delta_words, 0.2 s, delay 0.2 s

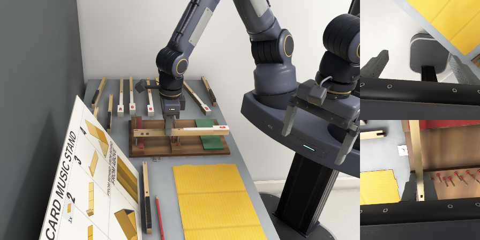R 5 575 837, 0 100 0, -13 0 99, 11. L 303 387 545, 0 100 0, -68 0 73, 110. Base. Camera 1444, 4 54 84, 100 -7 0

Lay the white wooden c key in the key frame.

R down 13 close 11 L right 0
